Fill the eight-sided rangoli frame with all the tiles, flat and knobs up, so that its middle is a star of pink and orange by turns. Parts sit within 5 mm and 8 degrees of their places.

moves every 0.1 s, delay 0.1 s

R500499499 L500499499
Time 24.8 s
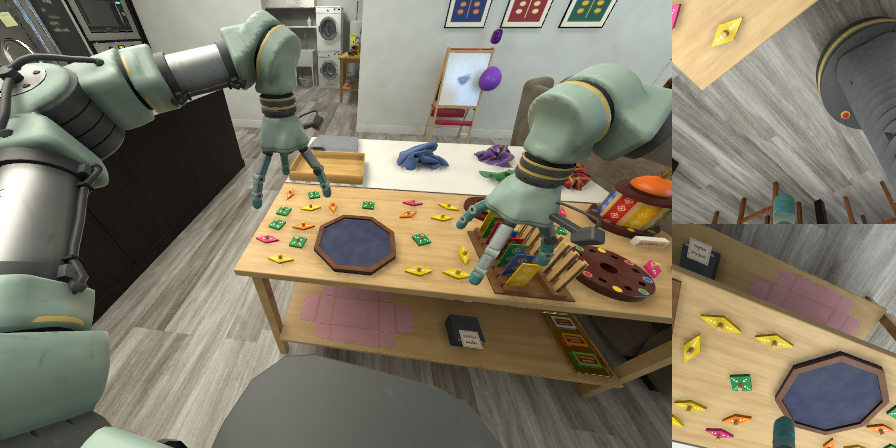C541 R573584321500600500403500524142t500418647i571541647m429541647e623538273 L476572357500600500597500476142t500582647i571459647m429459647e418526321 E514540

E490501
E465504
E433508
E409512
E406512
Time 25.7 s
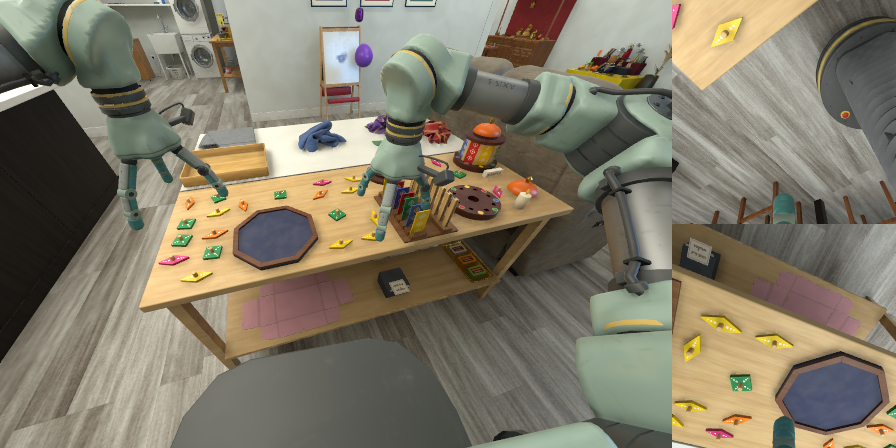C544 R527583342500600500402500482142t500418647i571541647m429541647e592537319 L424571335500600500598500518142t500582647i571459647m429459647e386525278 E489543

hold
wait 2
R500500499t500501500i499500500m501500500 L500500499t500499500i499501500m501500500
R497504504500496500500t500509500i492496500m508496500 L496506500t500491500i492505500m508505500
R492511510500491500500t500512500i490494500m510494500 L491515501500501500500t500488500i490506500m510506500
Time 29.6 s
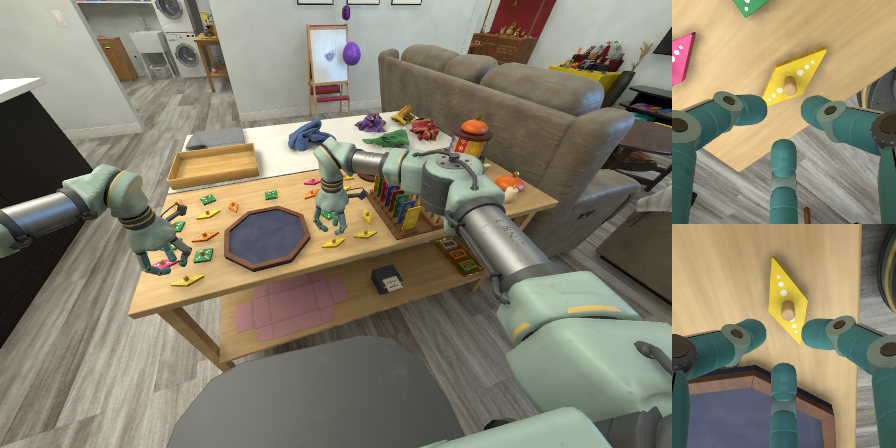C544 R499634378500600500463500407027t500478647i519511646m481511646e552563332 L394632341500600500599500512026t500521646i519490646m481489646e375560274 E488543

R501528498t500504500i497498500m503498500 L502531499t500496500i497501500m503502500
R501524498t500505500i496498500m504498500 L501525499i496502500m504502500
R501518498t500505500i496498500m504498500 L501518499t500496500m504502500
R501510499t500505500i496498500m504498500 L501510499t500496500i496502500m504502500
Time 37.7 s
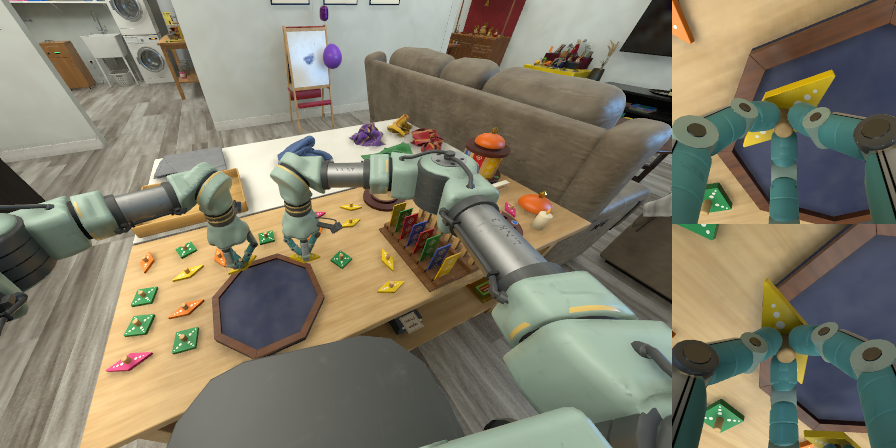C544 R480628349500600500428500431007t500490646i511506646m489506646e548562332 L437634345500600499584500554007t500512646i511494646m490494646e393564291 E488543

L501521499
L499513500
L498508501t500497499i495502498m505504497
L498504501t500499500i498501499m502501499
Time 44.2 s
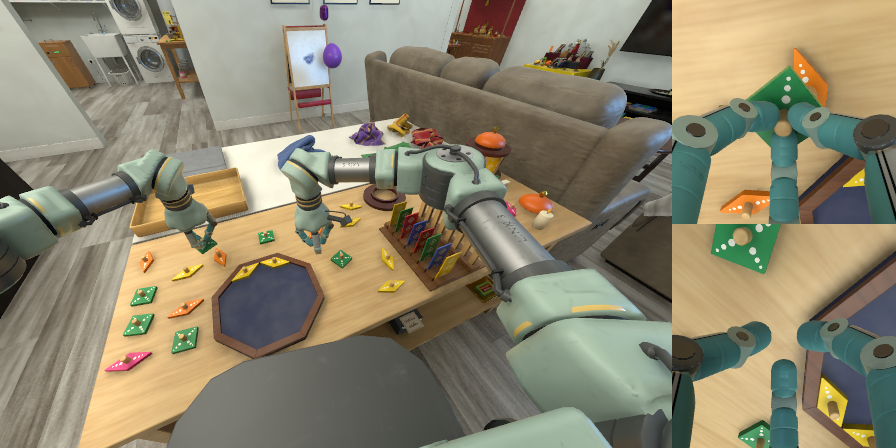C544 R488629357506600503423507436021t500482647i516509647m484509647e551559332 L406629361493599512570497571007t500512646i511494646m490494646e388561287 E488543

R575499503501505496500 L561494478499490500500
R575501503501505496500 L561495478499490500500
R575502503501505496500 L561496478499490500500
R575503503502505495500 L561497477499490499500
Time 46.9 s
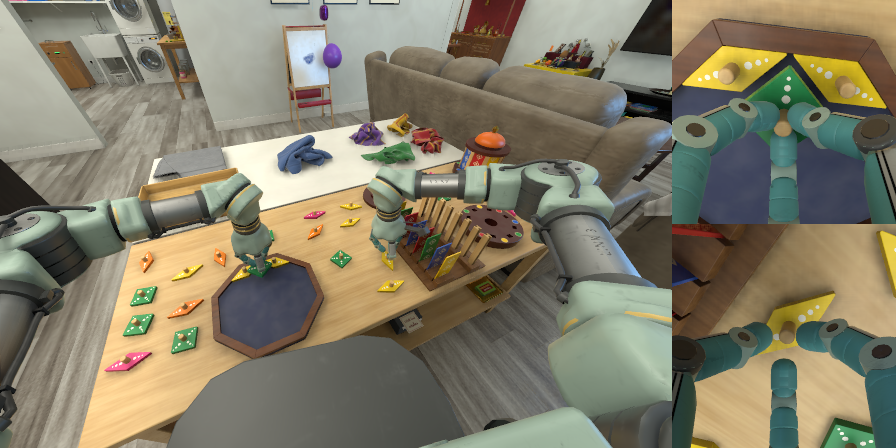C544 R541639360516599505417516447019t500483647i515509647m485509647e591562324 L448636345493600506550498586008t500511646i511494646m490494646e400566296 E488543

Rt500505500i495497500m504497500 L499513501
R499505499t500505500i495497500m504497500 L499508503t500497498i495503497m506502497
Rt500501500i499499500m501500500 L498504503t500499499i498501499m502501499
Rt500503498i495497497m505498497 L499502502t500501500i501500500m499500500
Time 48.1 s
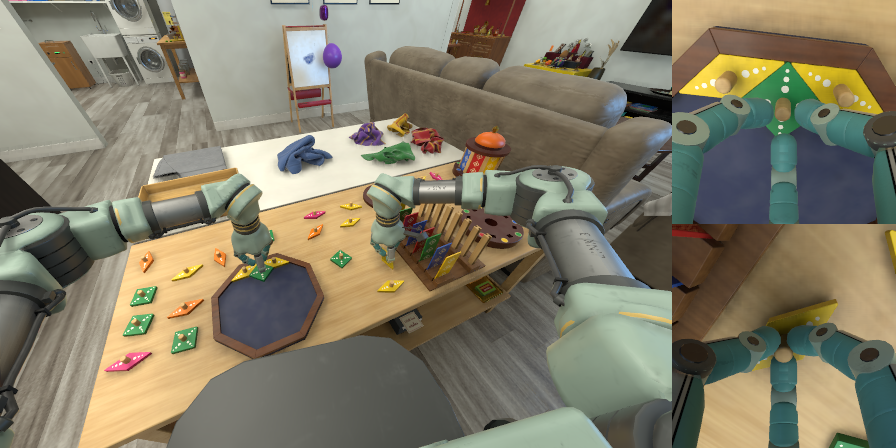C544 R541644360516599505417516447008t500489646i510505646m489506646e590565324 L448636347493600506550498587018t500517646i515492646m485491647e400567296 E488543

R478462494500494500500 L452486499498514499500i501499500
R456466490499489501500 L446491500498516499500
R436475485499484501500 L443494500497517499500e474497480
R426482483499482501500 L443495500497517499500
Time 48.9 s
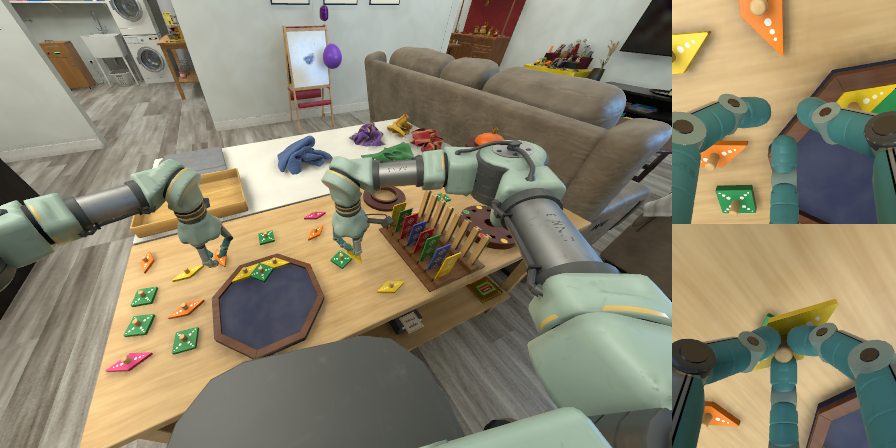C544 R514630355514599507432515428008t500489646i510505646m489506646e572557330 L420630347497600503573500568020t500518647i516491646m484491647e385561285 E488543

R422494481500480502500 L444501500498518499500
R424496482500481501500 L446502500498517499500
R433497484500483501500 L452502500499515499500
R446498486500486501500 L463502499499512499500
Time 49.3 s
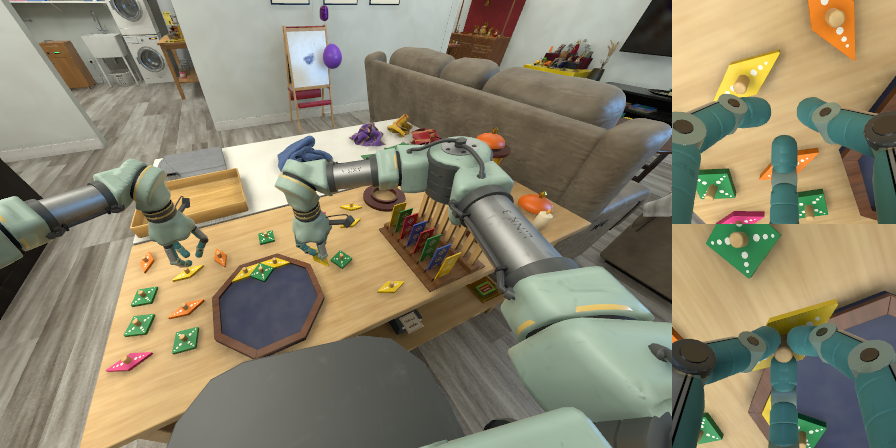C544 R490628349511599509448513416008t500489646i510505646m489506646e552556332 L402631347499600501584501554020t500518647i516491646m484491647e381560281 E488543

R466498491 L477500499
hold
R495499498 L497498499
hold
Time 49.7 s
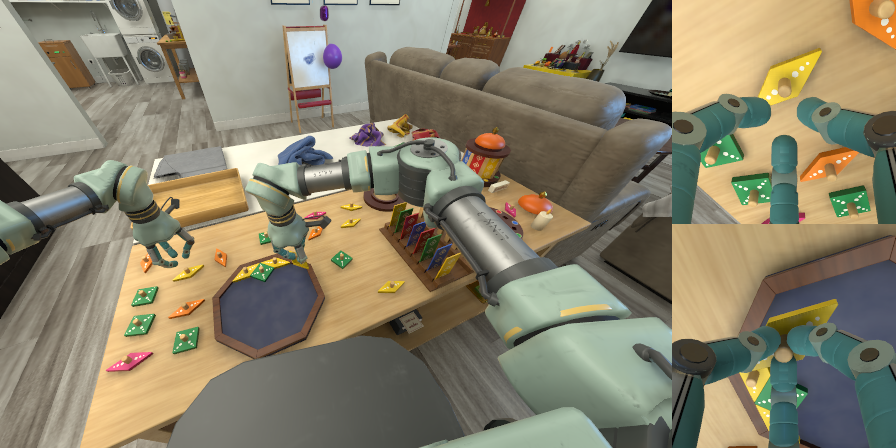C544 R476628346509599510458513410008t500489646i510505646m489506646e540556331 L393632348500600500590500545020t500518647i516491646m484491647e380560279 E488543

hold
hold
hold
hold
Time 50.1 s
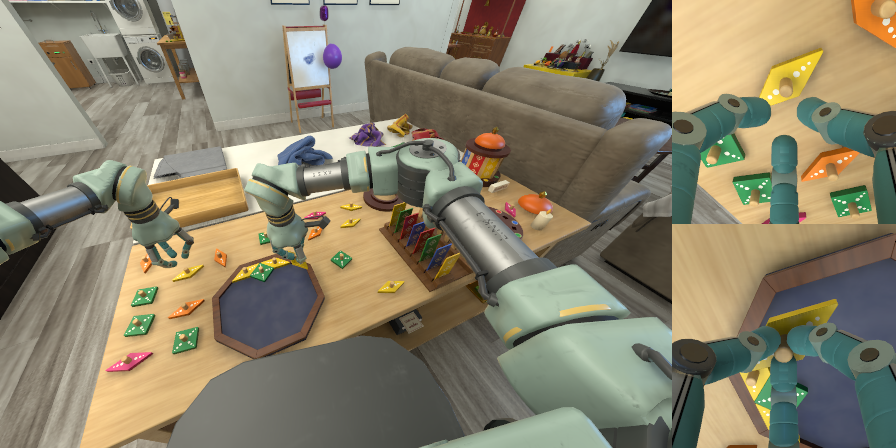C544 R475628346509599510458513410008t500489646i510505646m489506646e539556331 L392632348500600500590500544020t500518647i516491646m484491647e379560279 E488543

L502498499
R503499499
hold
L502498499
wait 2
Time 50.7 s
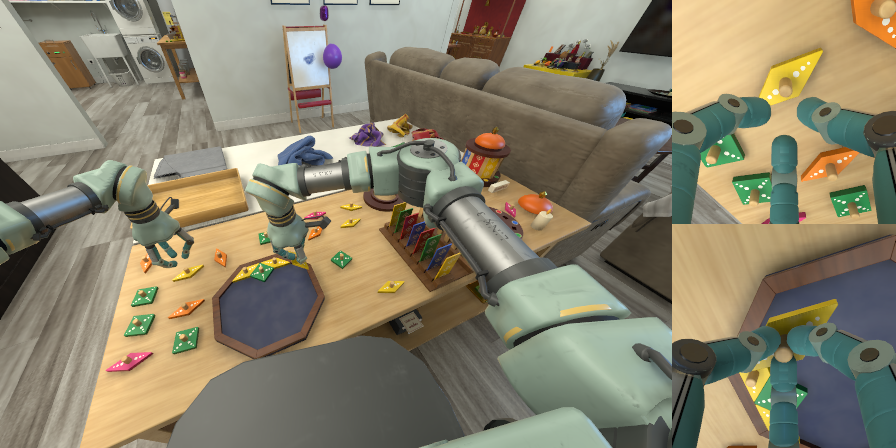C544 R476628346509599510458513410008t500489646i510505646m489506646e540556331 L393632348500600500590500544020t500518647i516491646m484491647e379560279 E488543

R501512500499500502500 L502511499
R501525500499501504500 L502523499
R501535500498501504500 L502533499
R502535500499501503500 L501533499t500495500i497502500m504502500
R501528500 L501526499i496502500m505502500
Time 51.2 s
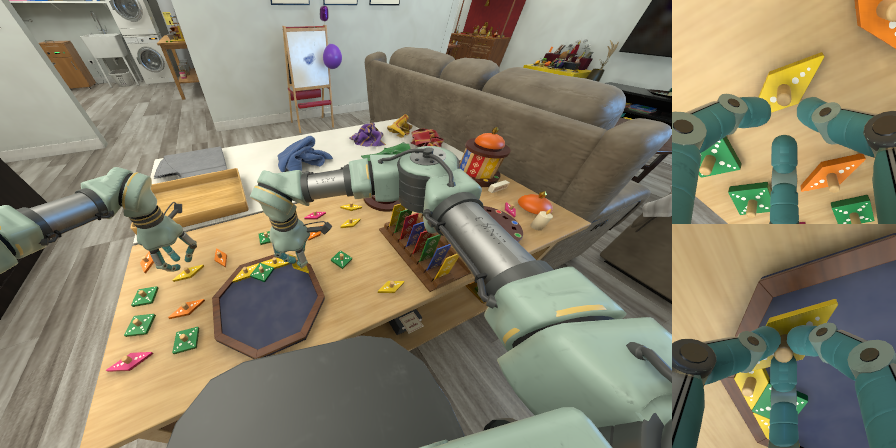C544 R476634346506599509458511410008t500489646i510505646m489506646e541561331 L393637348500600500590500544020t500518647i516491646m484491647e380563279 E488543

R502521499 L501518499t500494500m505502500
R502513500 L501510499t500494500i496502500m505503500
R503508501t500504498i494498497m505497497 Lt500494500i496502500m505503500
R503504502t500501499i498499499m502499499 L501501499t500499499i499500500m501501499
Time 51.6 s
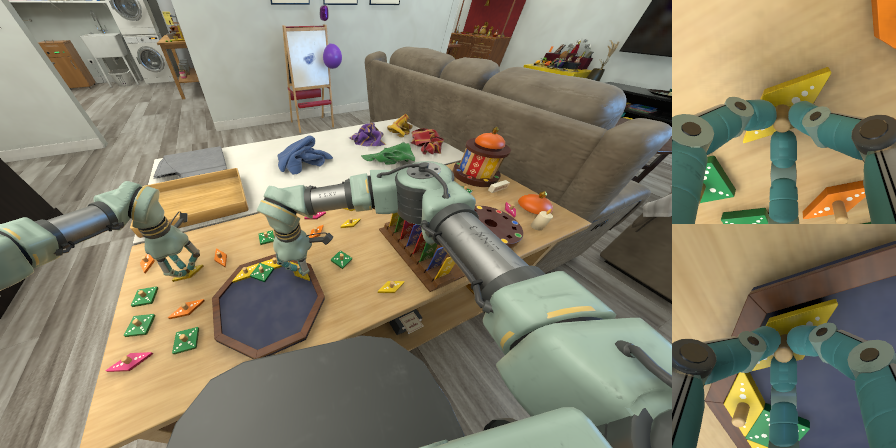C544 R476642346505599509457510410008t500489646i510505646m489506646e541567331 L393644348500600500590500545010t500512647i512493646m489493647e381568280 E488543

R503502501t500499500i501500500m499500500 Lt500496497i496503497m506503496
Rt500498500i502501500m498501500 Lt500494496i492505495m509505494
Rt500497500i502501500m498501500
R501494499i502501500 L501493499
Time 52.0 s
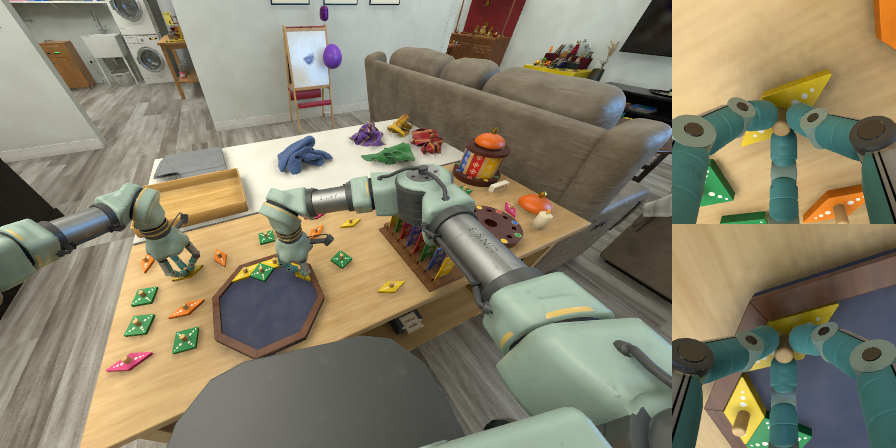C544 R476643347505599509457510410011t500487646i512506647m488507646e541568331 L393645348500600500590500544007t500510646i512494646m490494647e381568280 E488543

R501486499t500496500i503502500m497502500 L501486499i493503496m508504496
R501473499i504502500 L501473499
R504464499500499500500 L503463498
R518466496499492500500 L511462493500494500500
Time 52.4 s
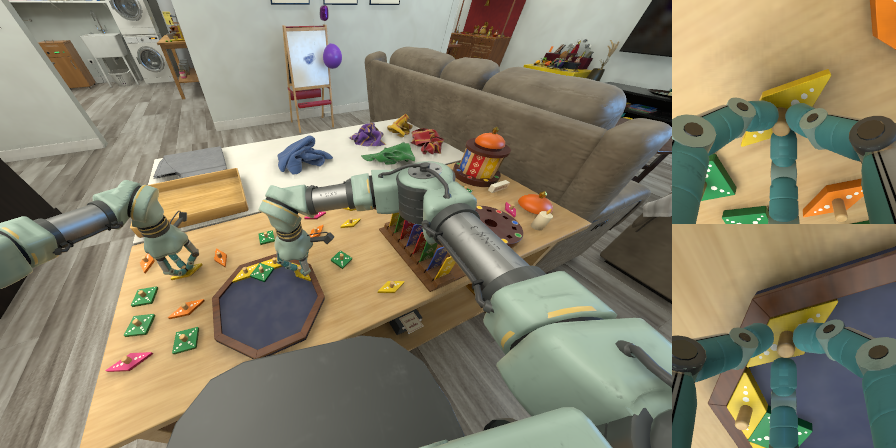C544 R476640347505599509457510410018t500483646i514508646m485508646e542566331 L393642348500600500590500544007t500510646i511494646m490494646e381566280 E488543

R534474493498485499500 L520468487500487500500
R548484492497478499500 L528478483500481500500
R555491490496475499500 L532485482500479500500
R557493490496474500500t500499500 L533490481500478500500
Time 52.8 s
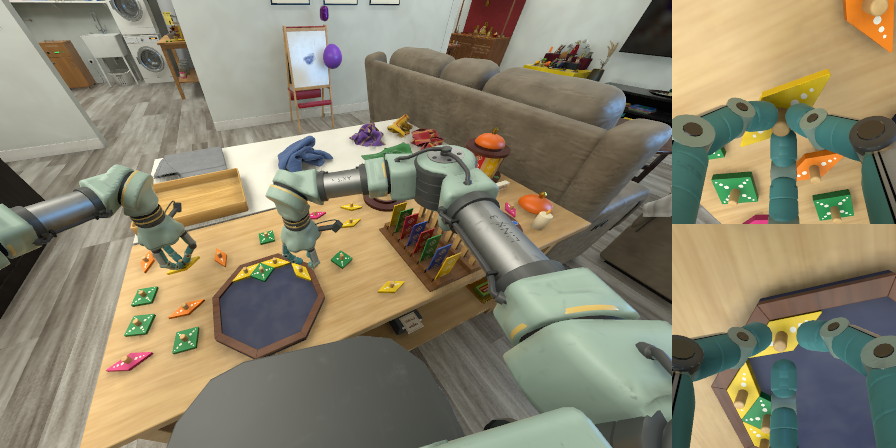C544 R484632346505600508468509406020t500482646i516509647m484509646e550559332 L397633345500600500585500553007t500510646i511493646m490494646e379561278 E488543

R557495490496474500500 L533493480500478500500
R557495490497473500500 L533494480500477500500
R557496490497473500500 L533494479500477500500
R558498489497473500500 L533494480500477500500
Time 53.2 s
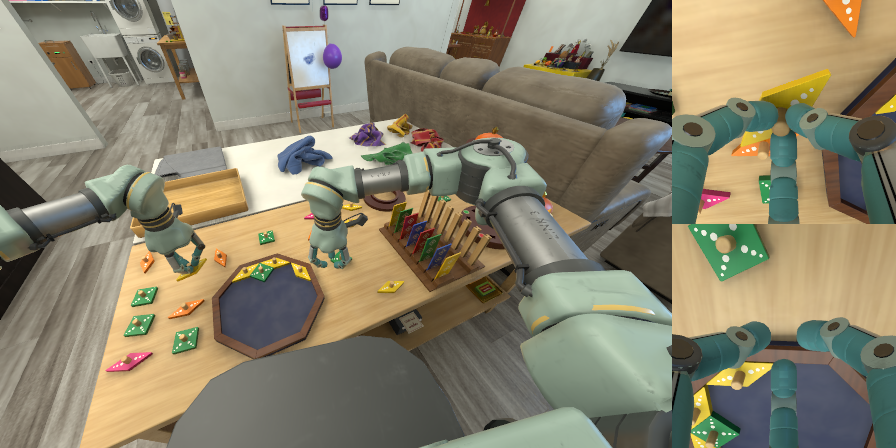C544 R500630343503600505495506400021t500482646i516509647m484509646e567556331 L407630339500600500570500571007t500510646i511493646m490494646e377561276 E488543

R557499489497474500500 L533494480499478499500
R557500489497474500500 L533494480499478499500
R557501490497474500500 L533494481500478499500
R557502490498474500500 L533495481500477500500
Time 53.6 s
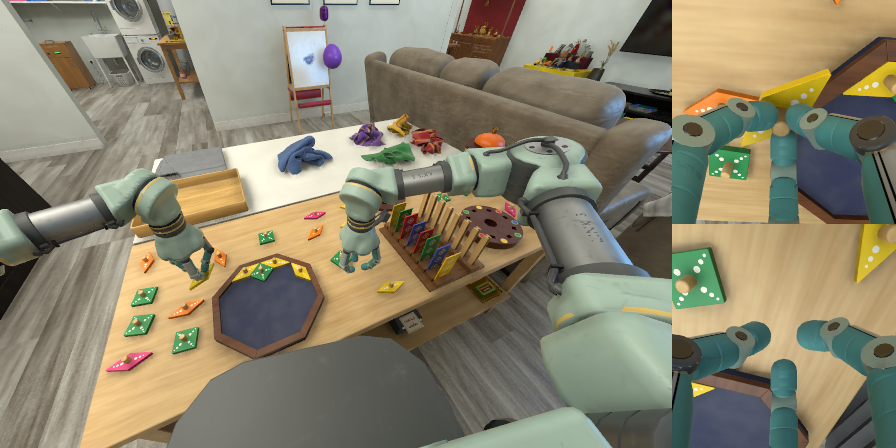C544 R517630340501600503523503403021t500482646i516509647m484509646e584554327 L416629334500600500552500586007t500510646i511493646m490494646e377561276 E488543

R555502490498474501500 L531496481500478500500
R548503491498477501500 L528497483500481500500
R538502492498482501500 L522497486500485500500
R524501495499488500500 L514498491500490500500
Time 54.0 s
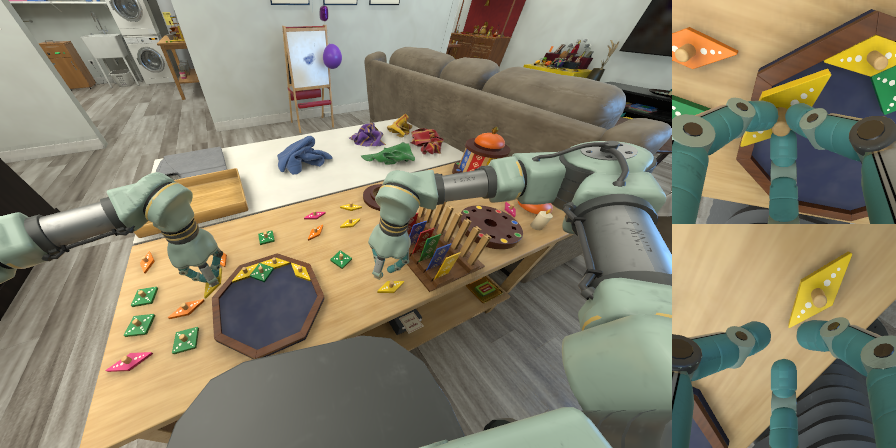C544 R534631337500600501548501412021t500482646i516509647m484509646e600553319 L426628328500600500531500595007t500510646i511493646m490494646e377563277 E488543

R513500497
hold
hold
hold
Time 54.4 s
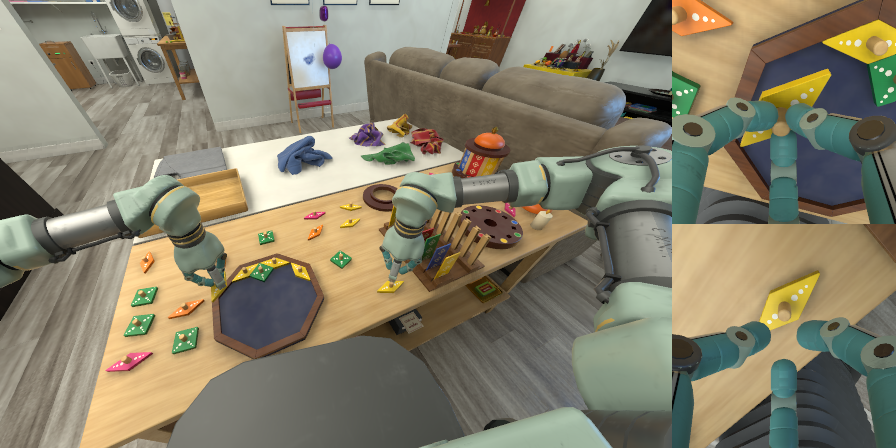C544 R540632336500600500557500418021t500482646i516509647m484509646e605553316 L429628326500600500522500597007t500510646i511493646m490494646e378564278 E488543

hold
hold
R499498499
L499499499
hold
R499499499
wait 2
R500512499 L501512499
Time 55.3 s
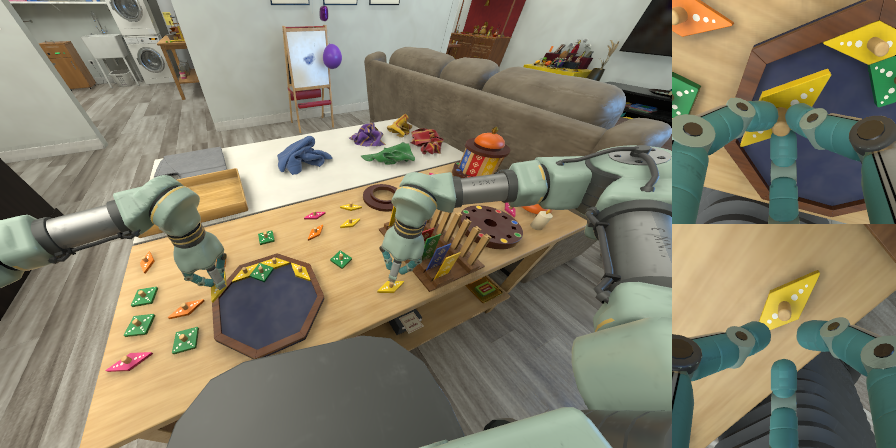C544 R540631336500600500557500418021t500482646i516509647m484509646e605553316 L429628326500600500522500597007t500510646i511493646m490494646e378564278 E488543

R500525499 L501525500500500499500
R500534499 L501535499
R500534499t500503500i496498500m503498500 L501534500
R500527499t500504500m504498500 L501528499
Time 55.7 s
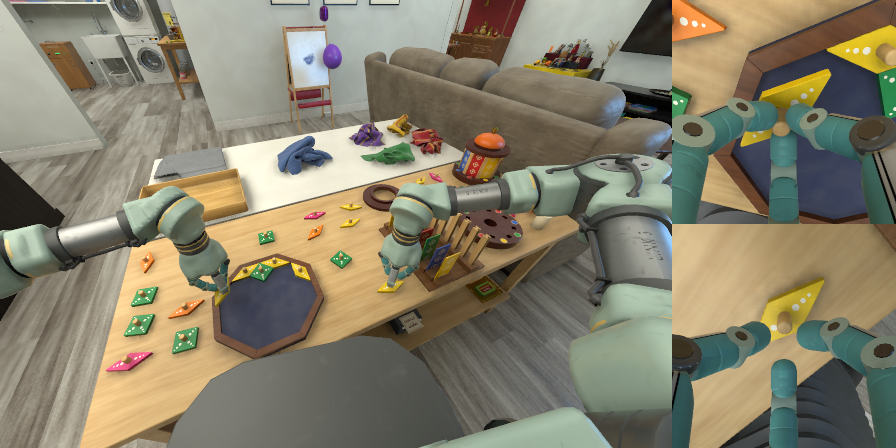C544 R540639336500600500557500418021t500482646i516509647m484509646e604556317 L429635326501600500522500597007t500510646i511493646m490494646e378567278 E488543

R500519499t500504500i495498500m504498500 L500521499
R500511499t500504500i495498500m504498500 L498514499
R500505499t500504500i495498500m504498500 L497508499t500496499i494502498m507503497
Rt500504500i495497500m504498500 L497504499t500499499i498501499m502501499
